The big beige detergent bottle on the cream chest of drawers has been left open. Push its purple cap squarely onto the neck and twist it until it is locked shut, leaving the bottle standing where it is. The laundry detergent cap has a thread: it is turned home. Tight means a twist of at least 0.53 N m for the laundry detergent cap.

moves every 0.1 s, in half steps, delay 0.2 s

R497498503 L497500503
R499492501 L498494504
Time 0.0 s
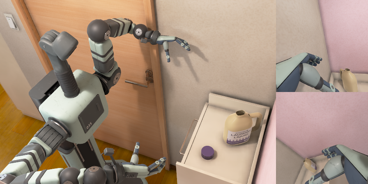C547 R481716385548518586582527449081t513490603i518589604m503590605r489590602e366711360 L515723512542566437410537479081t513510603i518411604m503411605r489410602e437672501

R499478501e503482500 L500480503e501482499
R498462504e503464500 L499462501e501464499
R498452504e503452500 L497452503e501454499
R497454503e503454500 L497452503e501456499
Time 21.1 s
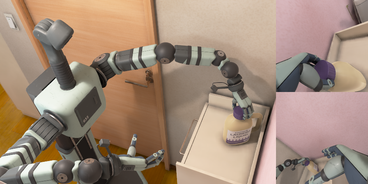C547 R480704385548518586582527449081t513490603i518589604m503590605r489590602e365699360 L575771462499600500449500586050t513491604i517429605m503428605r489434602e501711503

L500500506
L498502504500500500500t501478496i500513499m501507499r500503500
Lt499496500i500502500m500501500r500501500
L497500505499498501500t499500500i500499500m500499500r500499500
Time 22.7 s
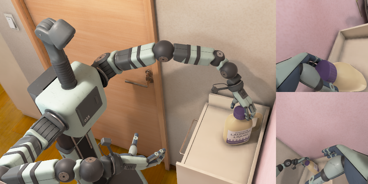C547 R481704385548518586582527449081t513490603i518589604m503590605r489590602e365699360 L576771462498600500433499574076t513505604i517418606m503415605r489417602e498706500

L499500501503400500500
L500500503500398500500i500496498
L501502504500398500500i500496498
L503502506501398501500i500495497
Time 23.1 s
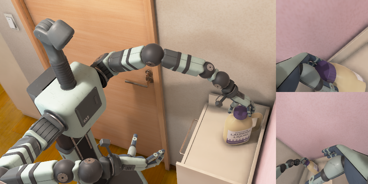C547 R481704385548518586582527449081t513490603i518589604m503590605r489590602e365699360 L576770461499600500401498515074t513505604i518420607m503417605r489417602e488696485

L501500504503404500500i500495496
L501500504501414499500i500499498
L500500506500426500500t500498500m500502500r501501500e530596492
L497500505500454500500t500495500i500505501m500505500r501505500
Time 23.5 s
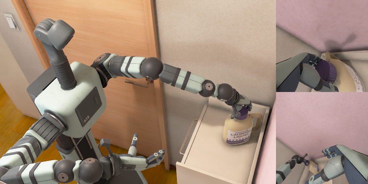C547 R481704385548518586582527449081t513490603i518589604m503590605r489590602e365699360 L576770461499600500415499448075t513505604i518416604m503417605r489417602e486705474

L495500507503480500500t500495500i500508501m500505500
Lt500495500i500509501m500505500r500504500
Lt500495500i500507501m500505500r500504500
Lt500495500i500506500m500505500r500505500
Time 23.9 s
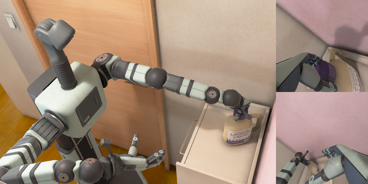C547 R481704385548518586582527449081t513490603i518589604m503590605r489590602e365699360 L577770461499600501433500425065t513500605i518422605m503421605r490421602e489717473

Lt500495500i500505500m500505500
Lt500495500i500504500m500505500r500505500
Lt500495500i500499500m500505500r500505500
Lt500499500i500501500m500501500r500505500
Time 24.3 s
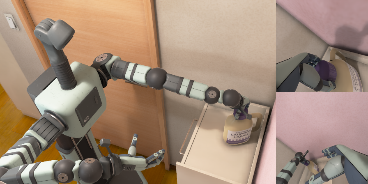C547 R481704385548518586582527449081t513490603i518589604m503590605r489590602e365699360 L577770461499600501433500426054t513495604i518428605m503427605r490426602e490718473

Lt500487500i500508500m500503500r500505500
Lt501474497i499516499m500507499
Lt502464492i499520497m500511498
Lt502466492i499520497
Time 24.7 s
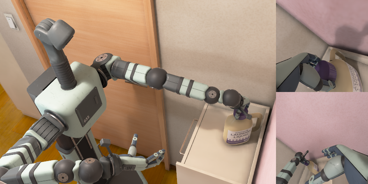C547 R481704385548518586582527449081t513490603i518589604m503590605r489590602e365699360 L577770461499600501433500426052t513493605i518429605m503428605r490432602e490718473

Lt503466491i499521496m500512497r500502500
L495502507500502500500
L497508505500504500500i500522496r500505499
L496512504499522501500t501466491m501512498r500505499
L496516504499552501500
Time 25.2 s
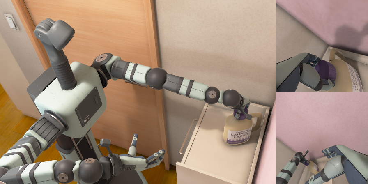C547 R481704385548518586582527449081t513490603i518589604m503590605r489590602e365699360 L577770461499600501433500426050t513491605i517429605m503429605r490434602e490717473

L494518503500574500500
L493518501500582500500
L496518501499566501500
L496518501497534503500
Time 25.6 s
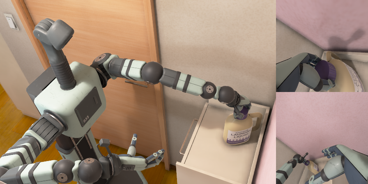C547 R480704385548518586582527449081t513490603i518589604m503590605r489590602e365699360 L577771462500600501413500450049t514492604i518430605m503429605r490435602e486707472

L496518501500510503500
hold
hold
L497522503500502503500t502458486i499526494m501514497r500505500
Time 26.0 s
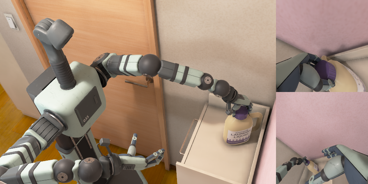C547 R480704385548518586582527449081t513490603i518589604m503590605r489590602e365699360 L576771461500600500403500477050t513492604i518430605m503429605r490435602e484701475

L497530503500504503500t503456485i499527494m501515497
L494538503500506503500
L494544503500506503500m500514497r500506499
L497550503501506504500
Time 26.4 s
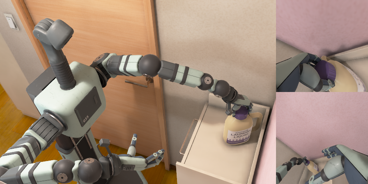C547 R480704385548518586582527449081t513490603i518589604m503590605r489590602e365699360 L577771461500600500402500479049t513492604i518430605m503429605r489435602e485702475

L497552503500508506500
L496556501500516506500
L494558503501526507500
L494558503501532507500
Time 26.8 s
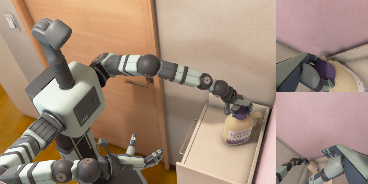C547 R479703385548517586582527449081t513490603i518589604m503590605r489590602e366699360 L576771461502600500402502483049t513491604i518430605m503429605r489436602e485702475

L494560503501534507500
L494560503503534506500
L496560501503536506500
L496562501501536507500
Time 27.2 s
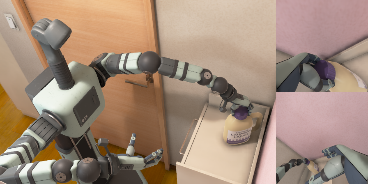C547 R479703385548517586582527449081t513490603i518589604m503590605r489590602e366699360 L576772461502600500400502503049t513491604i518430605m502430604r489436602e486700478

L496562501501536507500t503456485r501504500
L497560503501528507500
hold
Lt501456485r501502500
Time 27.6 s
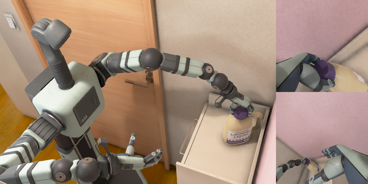C547 R479703385548518586582526449081t513490603i518589604m503590605r489590602e366699360 L576772461502600500404502527049t514491604i518430605m502430604r489436602e489700482

Lr501500500
hold
L496560501501508507500r500502500
L496562504501514507500r500504500
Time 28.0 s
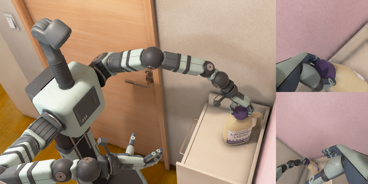C547 R479703385548518586582526449081t513490603i518589604m503590605r489590602e366699360 L576772462502600500405502532049t517491604i518430605m502430604r489436602e489700483

L497562505503520506500
L496562504503522506500r500501500
L496562504503522506500r500498500
L496562504501522507500
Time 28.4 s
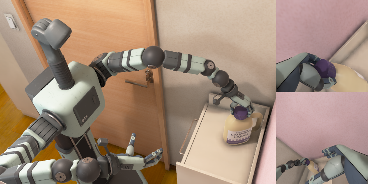C547 R479703385548517586582526449081t513490603i518589604m503590605r489590602e366699360 L576772462502600499408502539048t520490604i517429605m502430604r489437602e490700485

L496560504501518507500t496458486i500528495r501500500
Lr501503500
hold
hold
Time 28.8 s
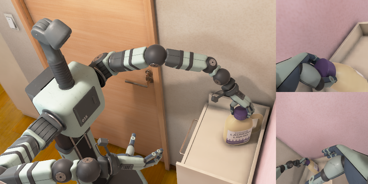C547 R479703385548518586582526449081t513490603i518589604m503590605r489590602e366699360 L576772462502600498414502550047t524489603i517428605m501430604r489436602e492702488

L496560504504504507500r500499500
L497560505504510507500
L498560507504516507500
L498562507505522506500t494459486r500502500
L497562505505522506500
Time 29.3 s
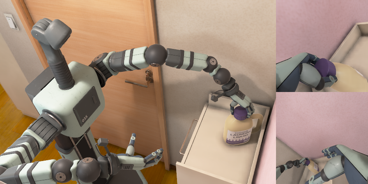C547 R479703385548517586582527449081t513490603i518589604m503590605r489590602e366699360 L576772462502600498415503553047t525489603i516428605m501430604r490436602e493702489

L497562505504522507500
L495562507504520507500r500498500
L495560507504514507500
hold
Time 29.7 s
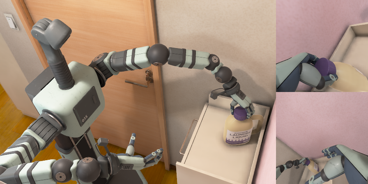C547 R479703385548518586582526449081t513490603i518589604m503590605r489590602e366699360 L577772462502600498423503564046t528487603i515428605m501431604r490438602e496705493

Lm503512499r500502500
Lr500504499
L495560507507504507500
L497562508507508507500r500497500
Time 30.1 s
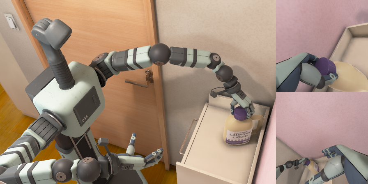C547 R479703385548518586582527449081t513490603i518589604m503590605r489590602e366699360 L577773462502600498426503567045t530487603i515427605m501431603r490436602e496706494

L500562508505514506500
L498560510505516506500
L498562510507516507500r500504500
L497562508507516507500t487462488r500506499
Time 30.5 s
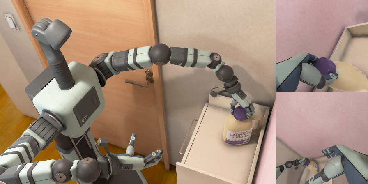C547 R479703385548517586582526449081t513490603i518589604m503590605r489590602e366699360 L577773462502600498429503570044t532486602i514427605m501432604r490436602e497707495

L497562508507516507500r500504500
L495562507507512507500r500496500
hold
L495560507
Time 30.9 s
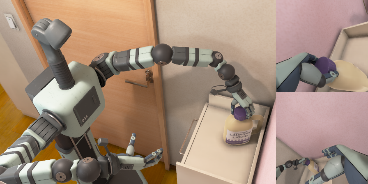C547 R479703385548518586582526449081t513490603i518589604m503590605r489590602e366699360 L577773462502600498435503576042t535484602i514427605m501432604r490440601e499710498

Lt484464488r500503500
Lr500506499
L495560507507506507500
L495562507507510507500r500497501
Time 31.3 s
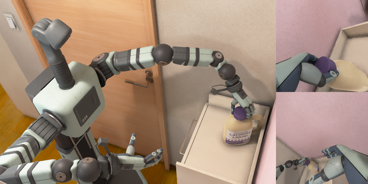C547 R479703385548518586582527449081t513490603i518589604m503590605r489590602e366699360 L577773463502600498436503577042t536484601i514427605m501432603r490436602e500710499

L497562508507514507500
L497562508507516507500
L497562508507516507500
L495562507507516507500
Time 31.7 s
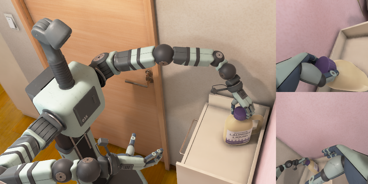C547 R479703385548518586582527449081t513490603i518589604m503590605r489590602e366699360 L577773463502600497439504579041t537484601i513427605m500433603r490437602e500712500

L495562507508516506500
hold
hold
hold
